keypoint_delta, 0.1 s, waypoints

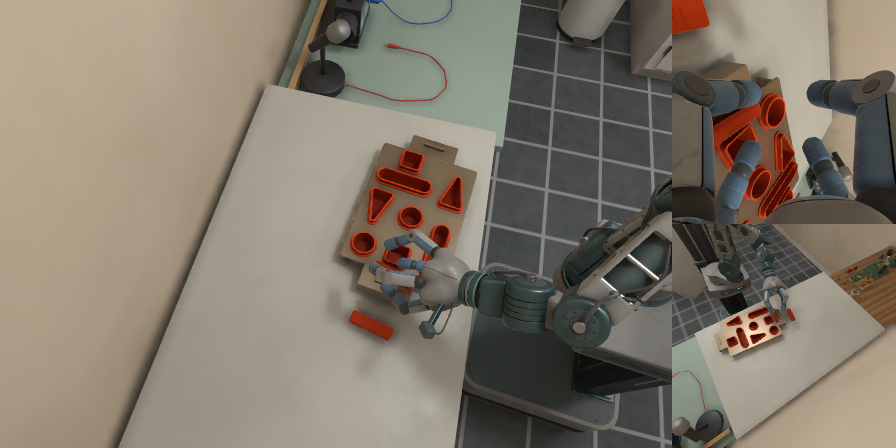R 113 837 305, -71 56 43, 7 -55 83, 61, tips 0 -40 158, 40 0 157, 0 40 158, -46 0 158. Base. Camera 961, 1 91 43, 100 -1 0

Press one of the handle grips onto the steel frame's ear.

R500476501499502497500497504t500500500i500500500m500500500r505500500 B500500500
